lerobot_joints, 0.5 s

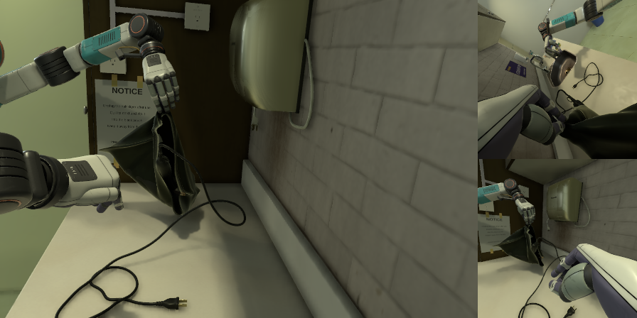R joints 147 108 -99 73 127 -100 -18, 304 -585 255, 13 66 -74, 94 16 31, 0, tips 15 43 122, 21 62 123, 4 51 123, -12 52 120, -28 75 108. L joints 123 -18 -87 30 130 -77 -61, 536 -262 344, 29 -7 -95, 31 95 3, 0, tips 14 -43 121, 22 -52 120, 4 -51 125, -13 -48 120, -28 -50 106. Torso joints 357. Camera 221 -1166 497, 51 81 -28, 86 -51 8
{"right_j1.pos": 146.9, "right_j2.pos": 108.0, "right_j3.pos": -99.3, "right_j4.pos": 72.6, "right_j5.pos": 127.3, "right_j6.pos": -99.6, "right_j7.pos": -17.7, "right_grip.pos": 0, "right_thumb_x.pos": 15.3, "right_thumb_y.pos": 42.6, "right_thumb_z.pos": 122.4, "right_index_x.pos": 21.0, "right_index_y.pos": 62.1, "right_index_z.pos": 122.7, "right_middle_x.pos": 4.4, "right_middle_y.pos": 51.5, "right_middle_z.pos": 123.3, "right_ring_x.pos": -12.3, "right_ring_y.pos": 52.2, "right_ring_z.pos": 119.6, "right_little_x.pos": -27.7, "right_little_y.pos": 75.0, "right_little_z.pos": 107.6, "left_j1.pos": 123.4, "left_j2.pos": -17.9, "left_j3.pos": -86.7, "left_j4.pos": 29.9, "left_j5.pos": 130.5, "left_j6.pos": -77.3, "left_j7.pos": -60.8, "left_grip.pos": 0, "left_thumb_x.pos": 13.7, "left_thumb_y.pos": -42.9, "left_thumb_z.pos": 121.4, "left_index_x.pos": 22.0, "left_index_y.pos": -52.1, "left_index_z.pos": 120.3, "left_middle_x.pos": 3.8, "left_middle_y.pos": -51.0, "left_middle_z.pos": 124.6, "left_ring_x.pos": -12.6, "left_ring_y.pos": -47.9, "left_ring_z.pos": 119.6, "left_little_x.pos": -27.6, "left_little_y.pos": -50.0, "left_little_z.pos": 106.0, "t1.pos": 356.8}

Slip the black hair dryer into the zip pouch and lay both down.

{"right_j1.pos": 145.0, "right_j2.pos": 99.7, "right_j3.pos": -106.7, "right_j4.pos": 55.1, "right_j5.pos": 137.3, "right_j6.pos": -107.0, "right_j7.pos": -41.8, "right_grip.pos": 0, "right_thumb_x.pos": 17.6, "right_thumb_y.pos": 63.6, "right_thumb_z.pos": 109.9, "right_index_x.pos": 20.0, "right_index_y.pos": 48.1, "right_index_z.pos": 118.9, "right_middle_x.pos": 4.5, "right_middle_y.pos": 44.3, "right_middle_z.pos": 119.5, "right_ring_x.pos": -12.3, "right_ring_y.pos": 52.5, "right_ring_z.pos": 119.5, "right_little_x.pos": -27.8, "right_little_y.pos": 70.9, "right_little_z.pos": 107.7, "left_j1.pos": 121.4, "left_j2.pos": -16.3, "left_j3.pos": -88.9, "left_j4.pos": 33.5, "left_j5.pos": 126.2, "left_j6.pos": -73.3, "left_j7.pos": -61.7, "left_grip.pos": 0, "left_thumb_x.pos": 22.0, "left_thumb_y.pos": -79.5, "left_thumb_z.pos": 96.8, "left_index_x.pos": 18.7, "left_index_y.pos": -29.2, "left_index_z.pos": 108.1, "left_middle_x.pos": 5.8, "left_middle_y.pos": -34.7, "left_middle_z.pos": 115.4, "left_ring_x.pos": -12.4, "left_ring_y.pos": -48.0, "left_ring_z.pos": 119.1, "left_little_x.pos": -27.6, "left_little_y.pos": -50.1, "left_little_z.pos": 106.0, "t1.pos": 358.4}
